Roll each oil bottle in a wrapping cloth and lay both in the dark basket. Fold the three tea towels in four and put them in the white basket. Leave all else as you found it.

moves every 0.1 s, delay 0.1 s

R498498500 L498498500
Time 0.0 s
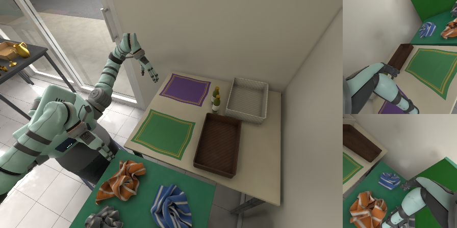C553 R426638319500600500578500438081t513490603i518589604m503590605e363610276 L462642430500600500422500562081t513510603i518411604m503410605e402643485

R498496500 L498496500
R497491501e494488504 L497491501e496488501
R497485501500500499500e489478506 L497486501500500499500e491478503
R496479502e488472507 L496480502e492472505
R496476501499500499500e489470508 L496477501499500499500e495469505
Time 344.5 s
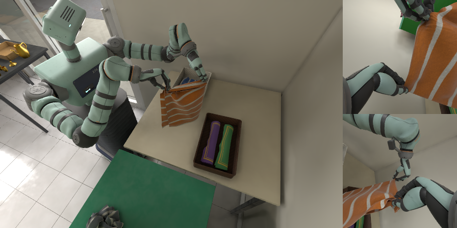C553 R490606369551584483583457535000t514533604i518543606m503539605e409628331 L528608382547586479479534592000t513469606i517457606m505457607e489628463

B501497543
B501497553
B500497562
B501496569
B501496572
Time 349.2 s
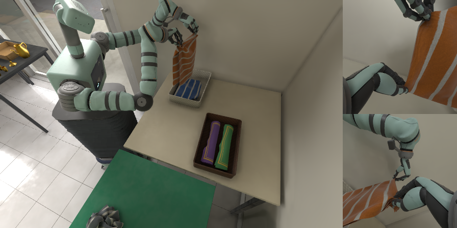C553 R506606449552584515548457576000t514533604i518542605m503539605e460628372 L529608482551586510431534563000t513469606i517457606m505457607e450628526

R520522506495498499500 L515523508495498498500
R524525506494498499500 L519526509494498498500
R524523504494498498500 L519523506494498498500
R522518500495498498500 L518518502494498498500
R521514496495498498500 L517514498495498498500
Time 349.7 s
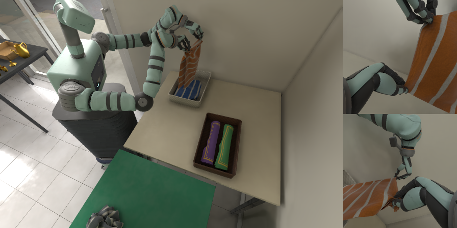C553 R517618451553584509545464582000t514533604i518542605m503539605e460631374 L538621485552585503429541557000t513469606i517457606m505457607e449636526

R522510492497499497500 L518510494497498497500
R523507489499499495500 L520508490499498496500
R524506487499499495500 L522506489499499495500
R525506487499499495500 L523504489499499495500
R523505488500499495500 L521504489500498494500
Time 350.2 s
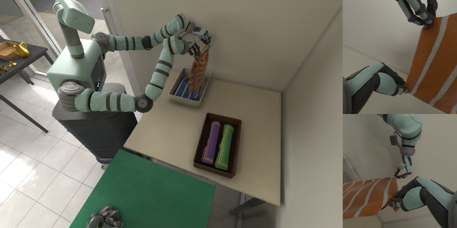C553 R531623447558581506540465584000t514533604i518542605m503539605e460632374 L550626481557582500431549553000t513469606i517457606m505457607e451639519

R521504489500499495500 L519504490500498494500
R519504490500499496500 L518503491500499496500
R517503492500499497500 L517504491500500497500
R515504492500500497500 L515504492500500497500
R513504493 L513504493500500497500
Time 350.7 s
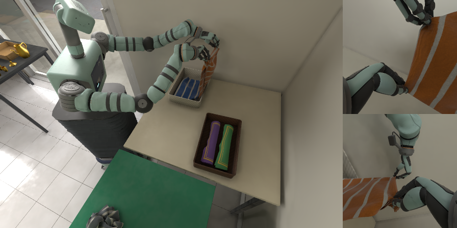C553 R543626442563577507536462585000t514533604i518542605m503539605e460632373 L562630476563577501434554552000t513469606i517457606m505457607e455637510

R509505494500500498500 L509504494500500497500
R505506496500500497500 L505506497
R501510498499500499500 L499509499499499500500
R496513501499499502500 L495513501499498502500
R493514502499498503500 L491515503499498503500
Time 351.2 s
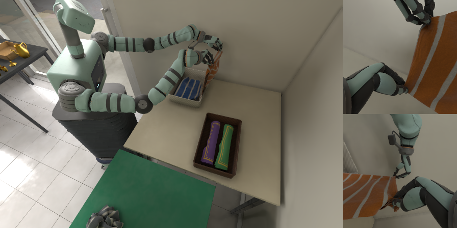C553 R547632439565576506535462586000t514533604i518542605m503539605e459633373 L566634475565576501434555551000t513469606i517457606m505457607e456636506

R492513502498498503500 L488512503498499503500
R490508503498498504500 L487508504498499503500
R488503504499498504500 L485503505499498504500
R486500505499498504500 L483500506499498504500
R483499505499499504500 L481500507499499504500
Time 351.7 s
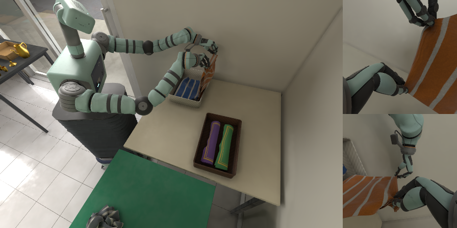C553 R543637442560580507535467588000t514533604i518542605m503539605e459636373 L559640477560580501429552547000t513469606i517457606m505457607e453643510

R481499506499499504500 L479500508499499504500
R480500507499498504500 L479499508499499504500
R480500507499498504500 L478500508499499504500
R480501507499498504500 L478501508499498505500
R480502508499498505500 L478502508499498505500
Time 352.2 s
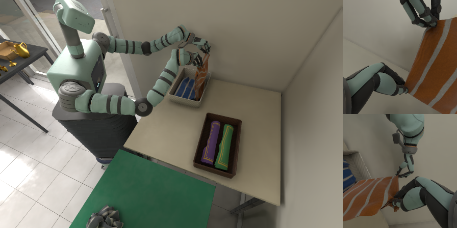C553 R533638446553584507535471589000t514533604i518542605m503539605e458638372 L548641482554584501424548545000t513469606i517457606m505457607e448648517

R479504508499498506500 L477504508499499505500
R478506508499499506500 L477506509499499506500
R478508508499499506500 L476508509499499506500
R478510508499498506500 L475509509499498506500
R477511508499498506500 L475511509499498506500
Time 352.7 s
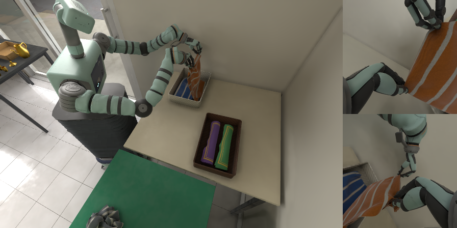C553 R521643451544590507535476591000t514533604i518542605m503539605e458640373 L536646488545589501419541542000t513469606i517457606m505457607e442653525

R478511508499498506500 L477512509499499506500
R480512507499498506500 L478513508499499506500e488509507
R481513507499498506500 L479513508499498506500e489509506
R481514506499498506500 L480514507499498506500
R482515506499498505500 L480515507500499506500
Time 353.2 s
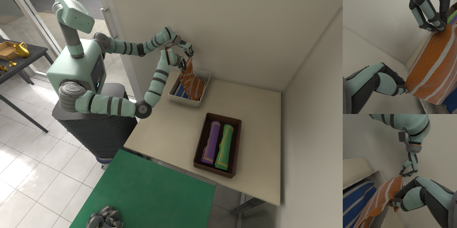C553 R510651456533594506534482592000t514533604i518542605m503539605e456644374 L523654493535594500413532538000t513469606i517457606m505457607e435658531

R483517506499498505500 L481516507500499506500
R484518506499498506500 L482518507499498506500
R485518505500498506500 L482519506499498506500
R485520505500499506500 L483520505500499506500
R486519505499499506500 L485519504500499506500
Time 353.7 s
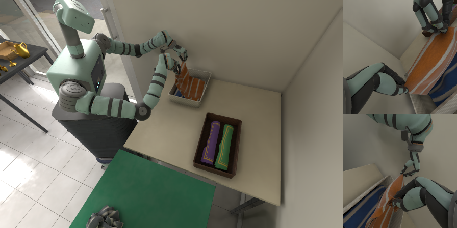C553 R501661459523597506533486593000t514534604i518542605m503539605e454649375 L513665497524597500409523535000t513469606i517457606m505457607e427663536

R491511502 L490511503
R497503500500499501500
hold
hold
hold
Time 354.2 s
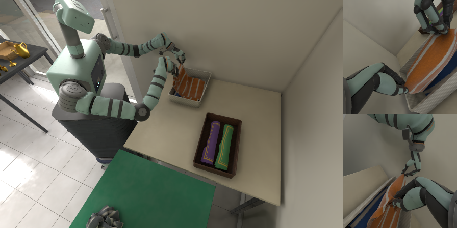C553 R499666461519598506532488594000t514534604i518542605m503539605e453652375 L510669498520598500408519534000t513469606i517457606m505457607e423664538

hold
hold
L499498498
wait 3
R510499495498500500500 L510498495498500501500
R520500491496501499500 L521499490496500502500
